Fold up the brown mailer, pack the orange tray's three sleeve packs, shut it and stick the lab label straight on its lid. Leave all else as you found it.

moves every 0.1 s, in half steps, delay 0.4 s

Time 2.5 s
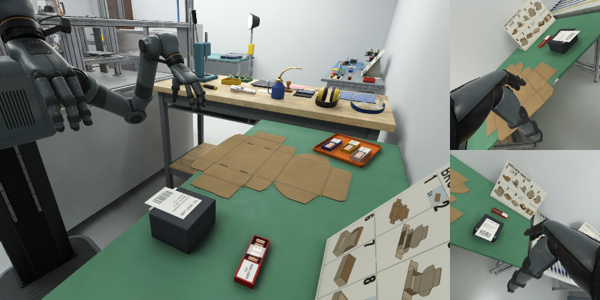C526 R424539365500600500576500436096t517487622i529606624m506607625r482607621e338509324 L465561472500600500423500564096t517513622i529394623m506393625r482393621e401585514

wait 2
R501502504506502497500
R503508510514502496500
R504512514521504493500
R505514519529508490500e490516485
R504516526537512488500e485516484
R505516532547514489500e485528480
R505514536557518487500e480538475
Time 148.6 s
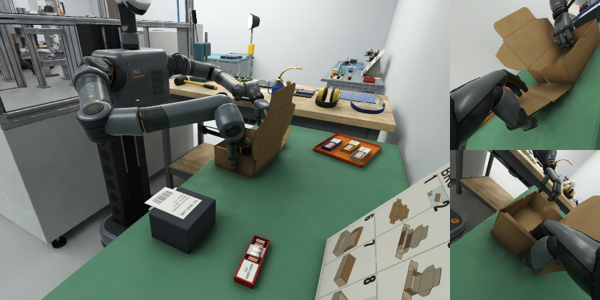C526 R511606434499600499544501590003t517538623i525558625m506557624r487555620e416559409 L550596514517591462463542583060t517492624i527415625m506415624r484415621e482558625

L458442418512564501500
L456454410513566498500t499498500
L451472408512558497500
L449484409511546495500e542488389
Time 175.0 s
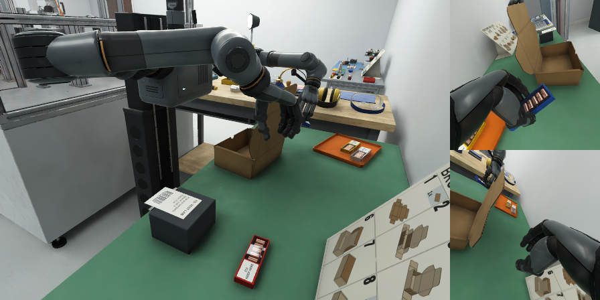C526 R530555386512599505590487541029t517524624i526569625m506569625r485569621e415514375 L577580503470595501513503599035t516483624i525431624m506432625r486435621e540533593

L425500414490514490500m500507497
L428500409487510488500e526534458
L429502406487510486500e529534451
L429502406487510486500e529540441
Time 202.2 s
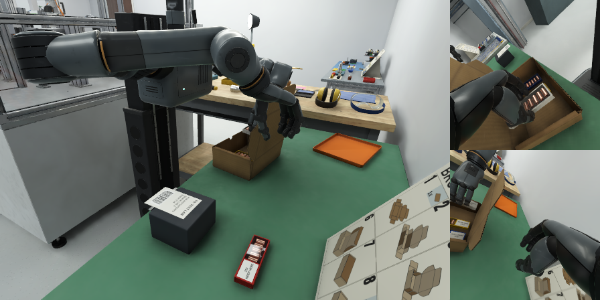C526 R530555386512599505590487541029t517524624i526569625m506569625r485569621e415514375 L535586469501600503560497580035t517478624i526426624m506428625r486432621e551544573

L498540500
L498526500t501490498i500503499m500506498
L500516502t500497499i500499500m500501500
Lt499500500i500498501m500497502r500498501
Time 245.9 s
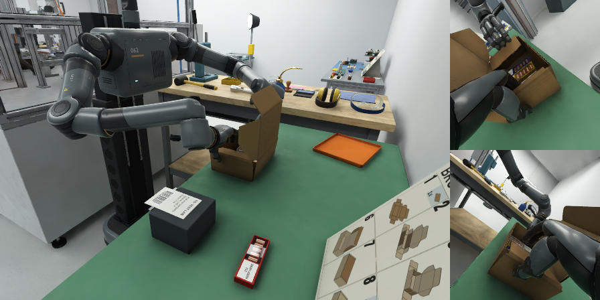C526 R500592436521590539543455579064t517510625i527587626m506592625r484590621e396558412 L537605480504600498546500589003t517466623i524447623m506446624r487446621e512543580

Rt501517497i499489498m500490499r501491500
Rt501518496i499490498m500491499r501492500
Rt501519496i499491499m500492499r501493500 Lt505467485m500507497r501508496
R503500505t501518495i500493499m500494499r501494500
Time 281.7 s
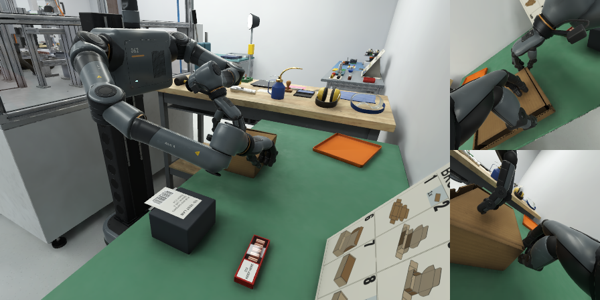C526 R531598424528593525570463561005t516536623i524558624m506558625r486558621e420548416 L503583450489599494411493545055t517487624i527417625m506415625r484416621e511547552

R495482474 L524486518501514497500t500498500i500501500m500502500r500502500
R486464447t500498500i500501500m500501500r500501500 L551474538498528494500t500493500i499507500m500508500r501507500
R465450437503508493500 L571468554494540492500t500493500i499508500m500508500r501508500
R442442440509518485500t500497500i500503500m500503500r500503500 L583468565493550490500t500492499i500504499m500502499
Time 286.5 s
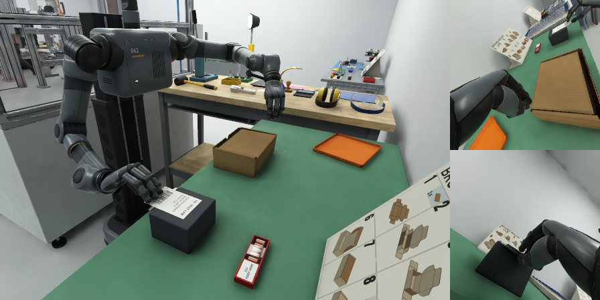C526 R457594374580542458538409481002t517537624i524556624m506553625r487552621e357590466 L547574483502599486487514598000t515455621i524449625m506450624r487449621e511527596

Rt501514495r500496498
R497498502t501513496m500495498r500495498
R489494505
R479490512i500496498
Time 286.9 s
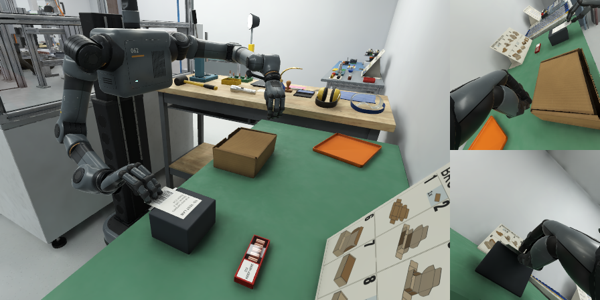C526 R457594374580542458538409481000t517537624i524553624m506553625r487551622e357590466 L547574483502599486487514598000t515455621i524449625m506450624r487449621e511527596

R466484518i500495498
R454468525r500498499
R445452529t501509497i500494498m500495498
R440434532
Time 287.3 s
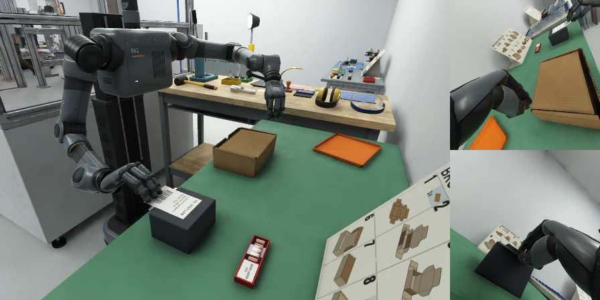C526 R457594375580542458538409481000t517540623i524553624m506553625r487550622e357590466 L548574483502599486487514598000t515455621i524449625m506450624r487449621e511527596

R444424532
R468448521
R490482507
Rt501507497i500496498
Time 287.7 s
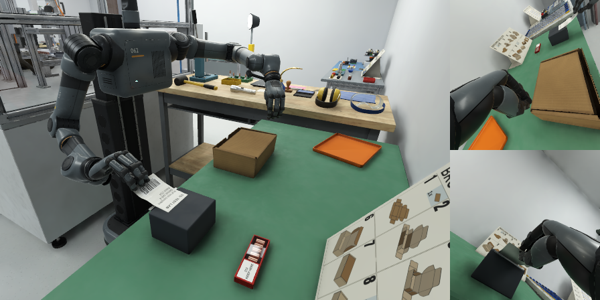C526 R447587380580543457538410480000t517541623i524553624m506553625r487546620e347587472 L547574483502599486487514598000t515455621i524449625m506450624r487449621e511527596

Rt501505498i500497499m500496498
hold
Rt501506498
R509494511502492503500
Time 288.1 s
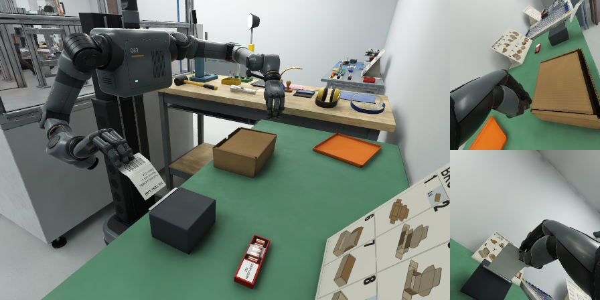C526 R439576384580543457538409480000t517541623i524553624m506552625r487546620e338581475 L547573483502599486487514598000t515455621i524449625m506450624r487449621e511527596

R529484529505478511500
R546476549509466521500
R559468564511456528500
R566468574511456528500t501508497i500495498
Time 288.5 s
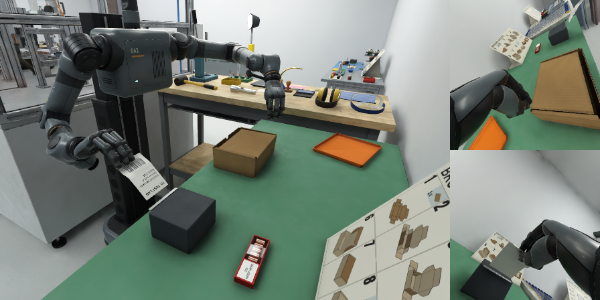C526 R439576384580542457538409480000t517540623i524553624m506552625r487546620e338581475 L547574483502599486487514598000t515455621i524449625m506450624r487449621e511527596

R568472577510462527500t501509497i500494498
R569476579507476522500t501510497m500496498
R568482582504492514500
R568488582502510506500
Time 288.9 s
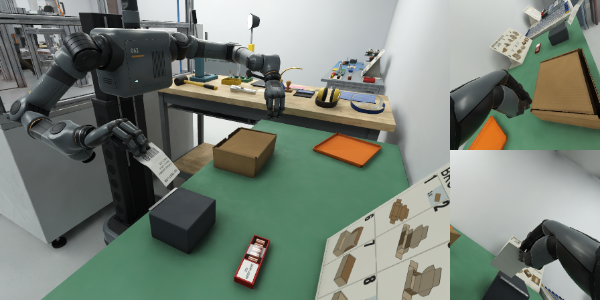C526 R449571394581555479554417486000t517540623i524553624m506552625r487546620e327568457 L547574483502599486487514598000t515455621i524449625m506450624r487449621e511527596

R569494584497526499500e548544478
R568498582494534494500e567574492
R568498582495538492500e590598506
R568502582495534492500
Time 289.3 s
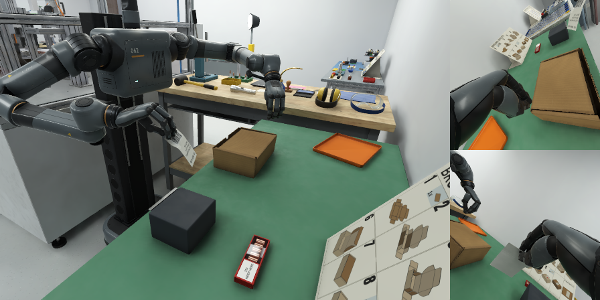C526 R464567412573568497568427492000t517540623i524553624m506552625r487547620e328552435 L548574483502599486487514598000t515455621i524449625m506450624r487449621e511527596

R569506584493528490500
R569512584494520487500e605588558
R567516583492512484500e592564557
R566520581491506482500e581544550
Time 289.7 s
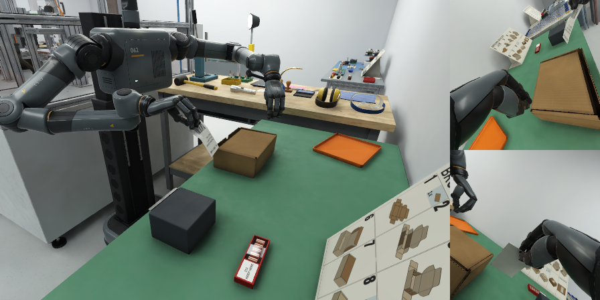C526 R479567429572566478563425479000t517540623i524553624m506552625r487546620e342566433 L547573483502599486487514598000t515455621i524449625m506450624r487449621e511527596

R566524579492500481500e573528538
R563524574492498481500t501508497e568518527
R552522561492498484500t502509497
R535516542493498490500t502510497i499494497
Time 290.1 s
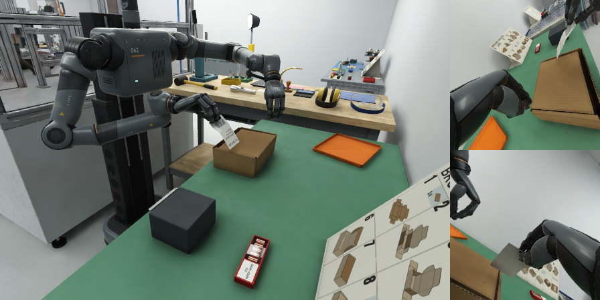C526 R495569448573557462551418474000t517540623i524553624m506552625r487547620e366586444 L548574483502599486487514598000t515455621i524449625m506450624r487449621e511527596

R514506517
Rt501508497
Rt501506498i500495498
hold
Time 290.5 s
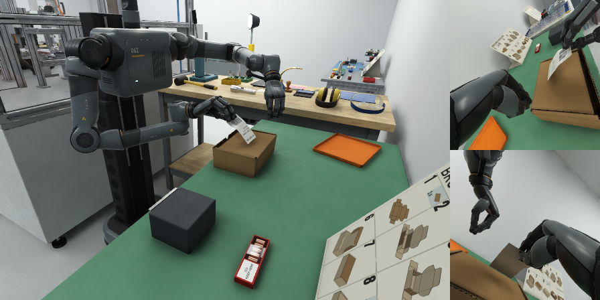C526 R508573464579544458539410480000t517540623i524553624m506552625r487547620e381591451 L548574483502599486487514598000t515455621i524449625m506450624r487449621e511527596

Rm500497499
hold
R501502497
hold
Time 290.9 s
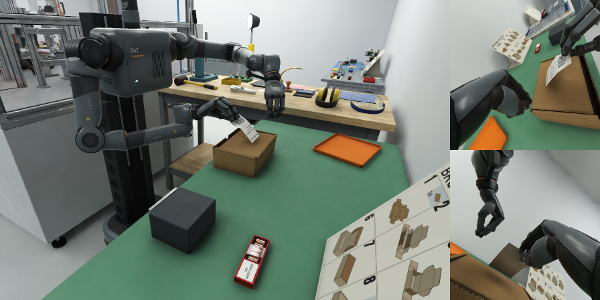C526 R510574466580542458538409481000t517540623i524553623m506552625r487547620e383591452 L547573483502599486487514598000t515455621i524449625m506450624r487449621e511527596

hold
hold
R516500492502502499500
R531504482502506499500 L497502495
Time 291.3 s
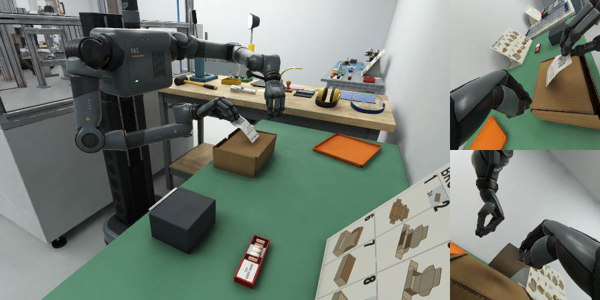C526 R510574466580542458538409481000t517540623i524553624m506552625r487547620e383591452 L548574483502599486487514598000t515455621i524449625m506450624r487449621e511527596

R528512481500504500500 L486508471
R517520489 L471514442
R502528496 L458518418
R492532503 L449520404
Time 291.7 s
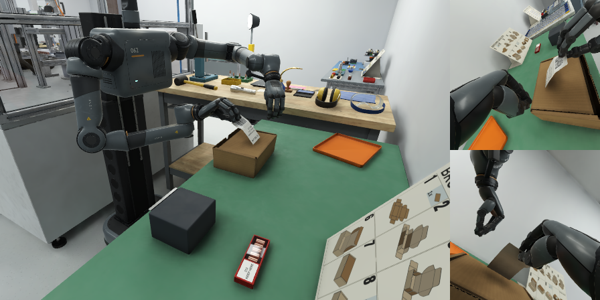C526 R513574465580542458537409480000t517540623i524553624m506552625r487547620e384591452 L547574483502599486487514598000t515455621i524449625m506450624r487449621e511527596

R489534505 L454518413
R489534505 L463518429
R489526505 L477528462
R492518506 L489538491
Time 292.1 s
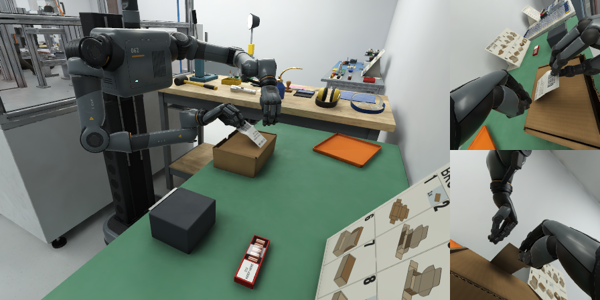C526 R515579463580542457537409480000t517540623i524553624m506552625r487547620e387591451 L540577469502599487487514598000t515455621i524449625m506450624r487449621e513532587

R498510504 L497540502
L499534503
L500526500
L499520498500502500500
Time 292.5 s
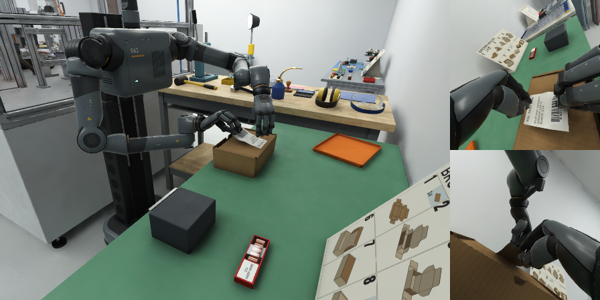C526 R513585464580542456537409480000t517540623i524553624m506552625r487547620e385591451 L534583456502599487487513598000t515455621i524449625m506450624r487449621e515538575

L498522501
Rt500508498m500496498 L500526500
Rt500509497i500494498m500495498 L500526500
Rt501511496m500495497
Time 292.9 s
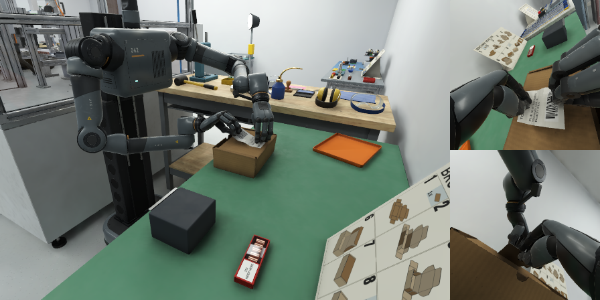C526 R513586464580542457537409480000t517540623i524552623m506552625r487547620e385591451 L534588456502599486487514598000t515455621i524449625m506450624r487449621e514541575

hold
Ri499493497m500494497
Rt500508497i500495498m500496498
R500498500t500503499i500498499m500499499
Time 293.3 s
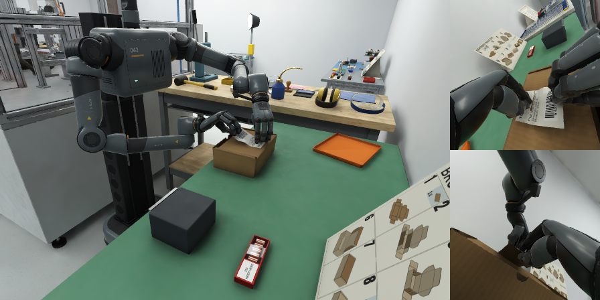C526 R513586464580542456537409480000t517540623i524552624m506552625r487547620e385591451 L534588456503599485488515598000t515455621i524449625m506450623r487449621e514542575

R499496498t500499500i500501500m500501500r500501500
R499494498t500499500i500502500m500502500r500502500
R497494499t500498500i500503500m500502500r500503500
Rt500498499i500503500m500503500r500503500
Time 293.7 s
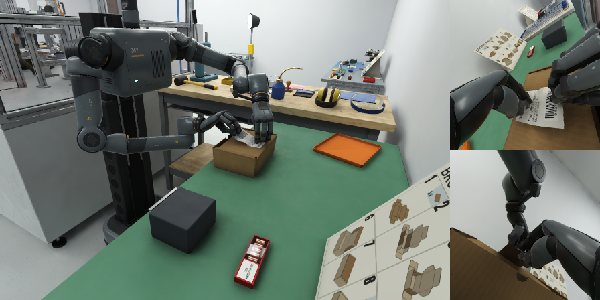C526 R513586464580542456537409480000t517540623i524552624m506552625r487547620e385591451 L534588456503599485488515598000t515455621i524449625m506450623r487449621e514542575

R497498502t500496499i501506500m500507500r499507500
R492498503t499494499i501507501m500509500r499513501
R487496506
R481496510t499498499r499508501
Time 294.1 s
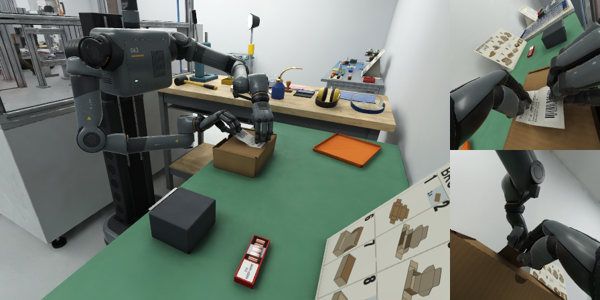C526 R513585464580542456537409480003t517535624i524555624m506554625r487549620e385591451 L534588456503599485488515598000t515455621i524449624m506450623r487449621e514542575

R477498513t499501499m500501500r500503500 L501526502t506471484
R474498515i500501500
R471496517t499504499
R467496519
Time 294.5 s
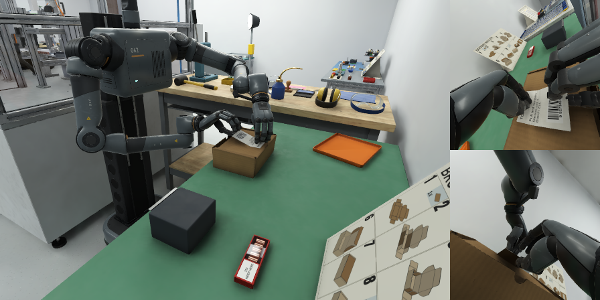C526 R511585465580542456537409480019t517527624i525562624m506563625r486561621e384591451 L533588456502599485488515598000t516455621i524450624m506451623r487449621e514542575

R472498516t500503500
R488500508
L504528507
hold
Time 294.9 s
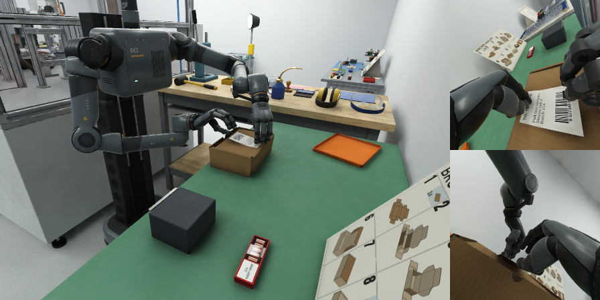C526 R505584468580542456537409480018t516528623i525563624m506563625r486563621e380591452 L533588456502599485488515598000t515454621i524449625m506450623r487449621e514542575

hold
hold
hold
R506502498 L503528505
hold
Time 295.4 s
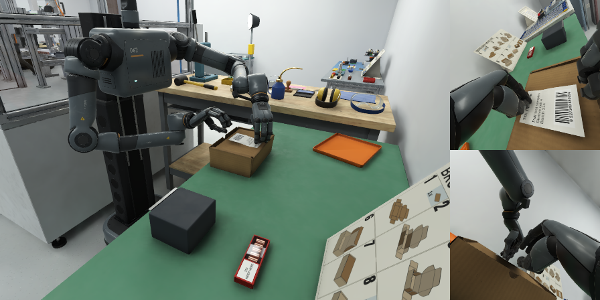C526 R502584469580542456537409480016t516531623i525563624m506563625r486563621e377591453 L533588456503599484488516598000t515454621i524449625m506450623r487449621e514542575

R506504498
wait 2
R483488492501500502500t501498500i500502500m500502499r500503500 L504512507e501496502
R461474480501496504500t501497500i500503500m500503499 L500498507e503486505
R450472456502490511500t500492500i501508500m500508500r499508500 L478490514503506501500
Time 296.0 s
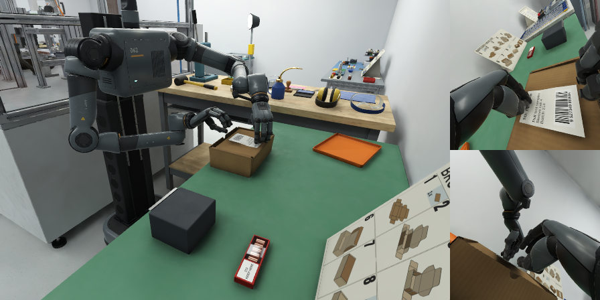C526 R503584469580542457537409480016t516531623i525563624m506563625r486563621e377591452 L533588456503599484488516598000t515454621i524449625m506450623r487449621e514542575

R448474436505486516500t500497500i500503500m500503500r500503500 L457484519500512500500
R449476423507484517500t500493500i501507500m500506500r499506500e424444432 L464490514
R452480416505482518500t500498500i500502500m500502500r500502500e428428423 L481506508
R459484412506480520500t500492500i501507500m500507500r499507500e429412425 L494520502501502502500
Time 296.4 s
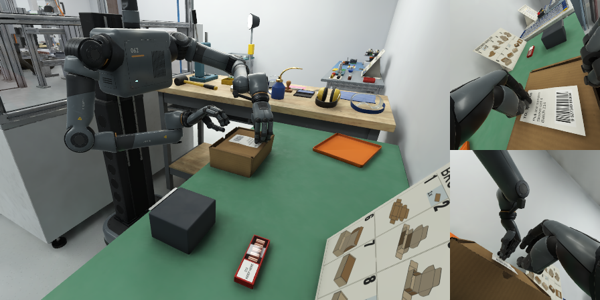C526 R499582467580543458539410480019t517529623i525564624m506565624r486565621e372590451 L533588456502599486487514598000t515454621i524449625m506449624r487449621e514541575

R461486411507480522500t500497500i500502500m500502500r500502500e434396429 L500524500
R458484410507480522500t500493500i501507500m500507500r499507500e439382437 L500506500
R460486414507482522500t500498500i500502500m500502500r500502500 L496492505
R467488424505484518500t500493500i501507500m500507500r499507500 L482486512500508500500
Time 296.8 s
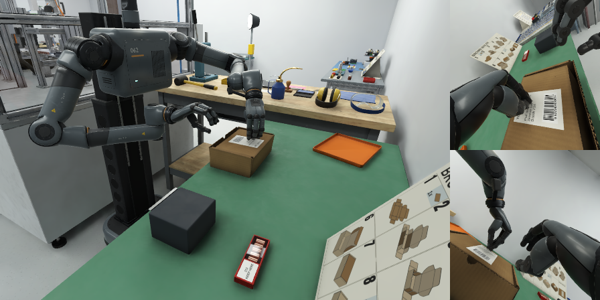C526 R487577451577556470553417482032t517523623i526571625m506571624r485571621e355578436 L526587460502599486493514599000t515454621i524449625m506449624r487449621e514540579

R474490438503486515500t500498500i500502500m500502500r500502500 L467486519500514500500
R485494467t500493500i501507500m500507500r499507500 L471498517500510500500
R496498491501500502500t500489500i501510500m500510500r499510500 L484510508
Rt500485500i501515500m500515500r499515500 L495520503
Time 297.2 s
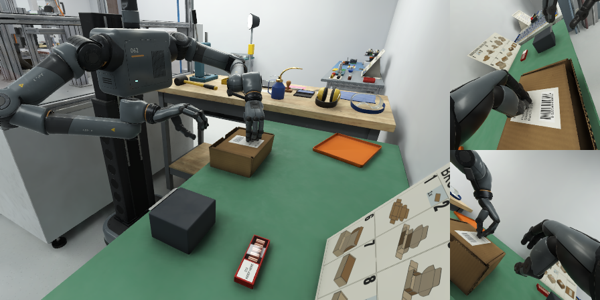C526 R478574432570569485568428487044t517517623i526577625m506577624r485577621e342553423 L526588460501599486493514599000t515454621i524449625m506450624r487449621e514540579

Rt500484500i502516500m500517500r499514500 L500522500
R500500500t500483498i501513500m500517500r498517500 L500504500
L498492504
Ri501505499m500506500 L481486510501508502500
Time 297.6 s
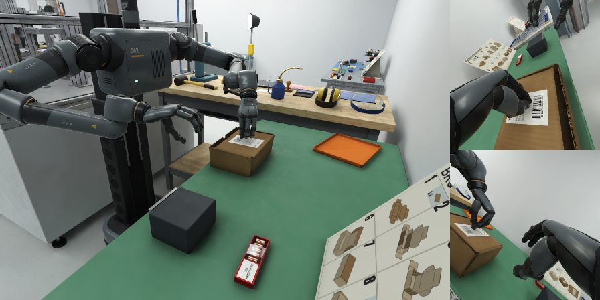C526 R474573424566574491574433490059t517510624i527585625m506585624r484585621e337545422 L520587463501599486500514599000t515454621i524449625m506450624r487449621e513539582

L464486519500514500500
L471498517500510500500
L485510510
L495520503
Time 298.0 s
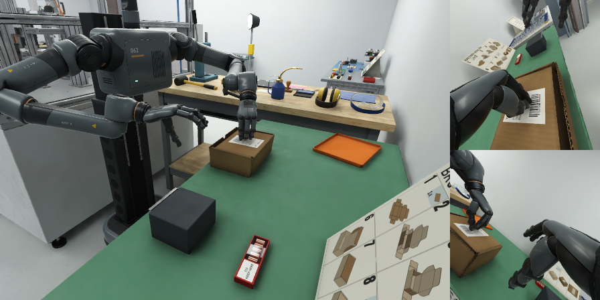C526 R474573423566574491573433490096t517490622i529603625m506605625r482605622e337545422 L520588463500599486500514599000t515454621i524449625m506450624r487449621e513540583

Ri500501500 L500522500
L500504500
L501492502503502501500t506473485i498520490
L505482497509516503500t504484492i499510494m500501498r499494501
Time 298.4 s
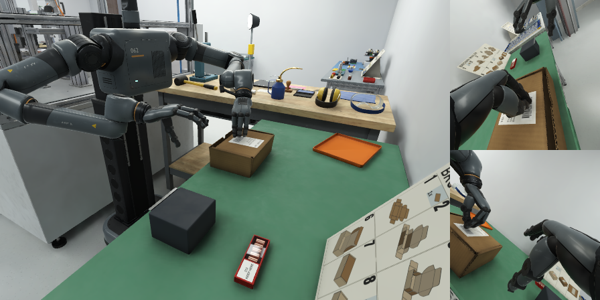C526 R474573423566574491573433490096t517487622i529605624m506607625r482607621e337545422 L514588466499599486507514599000t515454621i524449625m506450624r487449621e512539586

L507478496513528506500t502509501i501492500m500491501r499489501
L501484497509520503500t501525502i502480500m500479502r498478501
Lt501526503i502477501m500483501r498483500
Li501485500m500486499r499489499
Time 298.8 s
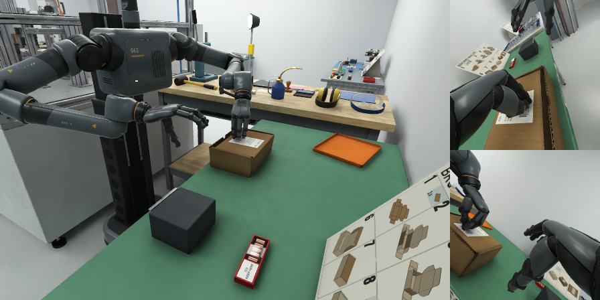C526 R474573423566574491573433490096t517488622i529606623m506607625r482607621e337545422 L514589466499599487508513599000t515454621i524449625m506450624r487449621e512539586

L500500500500500500500m500493499
Lt500503500
L500500500
R497500499
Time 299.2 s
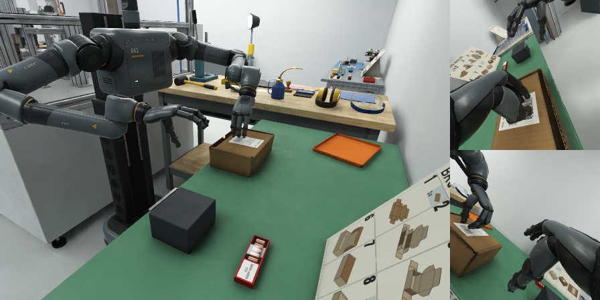C526 R474573423566574491573433489096t517487622i529606623m506607625r482607621e337545422 L514585466496600494521507598024t517473623i525431625m506433625r485429622e515535581

R496498501
R497498502
hold
hold
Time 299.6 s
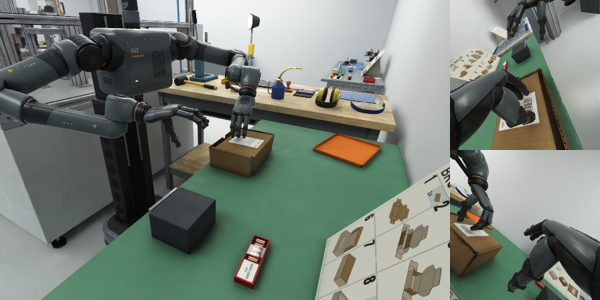C526 R474573423566574491573433489096t517487622i529606623m506607625r482607621e337545422 L514585466496600494521507598038t517480624i526426624m506426624r485426621e515535581

hold
hold
hold
hold
hold
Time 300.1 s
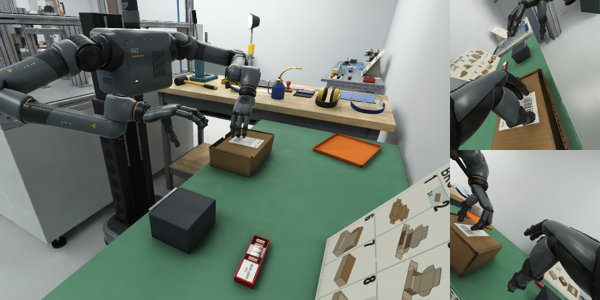C526 R474573423566574491573433489096t517487622i529606623m506607625r482607621e337544422 L514585466496600494521507598038t517481624i526426624m506426624r485426621e515535581

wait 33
L499508496504512495500
L500520493509522492500
L503526493507516493500e505498475
L501526497
L501508502
L506496501t499499500
L524488489
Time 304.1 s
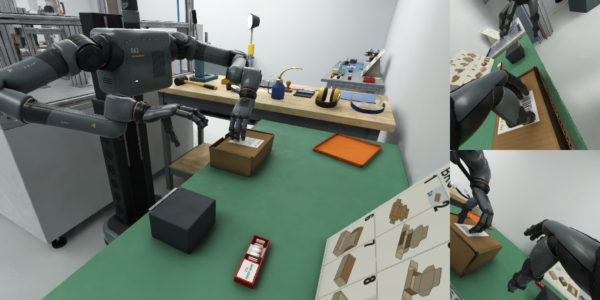C526 R474573424566574491573433489096t517487622i529606623m506607625r482607621e337544422 L514588465499600498530502595038t517481624i526426624m506426624r485426621e515535578

L539484479
L528494484
L512506492
L503518498
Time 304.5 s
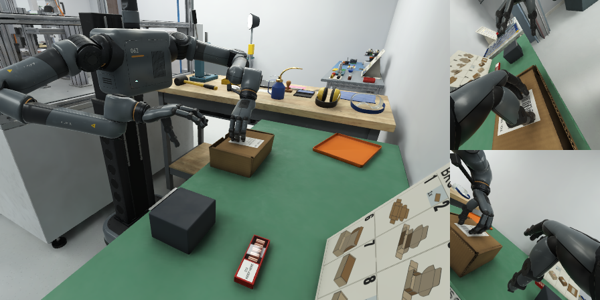C526 R474573424566574491573433489096t517487622i529606623m506607625r482607621e337544422 L516588465500600499531501595039t517481624i526426624m506426624r485426621e516534576

L503522501
L501508502
L504496499
L523488487
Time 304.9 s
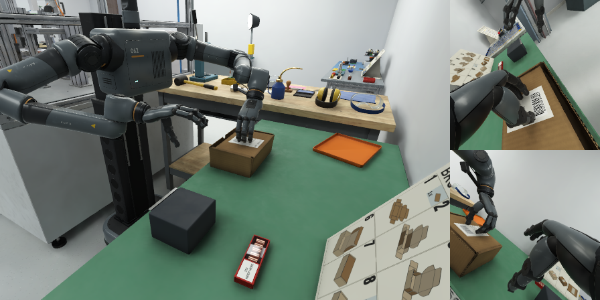C526 R474573423566574491573433489096t517487622i529606623m506607625r482607621e337544422 L521588462499600498531502595039t517481624i526426624m506426624r485426621e516534572

L539484479
L528492484
L513506494
L503520498
